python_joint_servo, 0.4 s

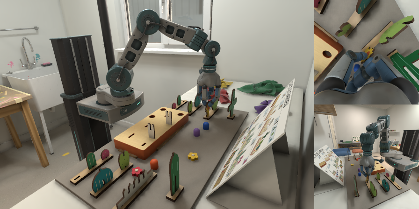R joints 20 -53 26 96 -1 58 36, 556 166 96, -1 0 -100, 100 -5 -1, 2, tips 0 -10 158, -23 0 96, 0 10 159, 16 0 126. Torso joints 547. Base. Camera 839 -701 477, -51 76 -39, 84 53 -6
arm.servo_j([0.352, -0.926, 0.452, 1.679, -0.012, 1.015, 0.635])
arm.gripper.move(0.002)
arm.move_thumb(0.000, -0.010, 0.158)
arm.move_index(-0.023, 0.000, 0.096)
arm.move_middle(0.000, 0.010, 0.159)
arm.move_ring(0.016, 0.000, 0.126)
torso.move(0.547)
base.move(0.000, 0.000, 0.000)

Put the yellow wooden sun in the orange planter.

arm.servo_j([0.388, -0.938, 0.403, 1.607, -0.017, 1.136, 0.616])
arm.gripper.move(0.000)
arm.move_thumb(0.000, -0.005, 0.156)
arm.move_index(-0.023, 0.000, 0.099)
arm.move_middle(0.000, 0.002, 0.154)
arm.move_ring(0.020, 0.000, 0.121)
base.move(0.000, 0.000, -0.001)
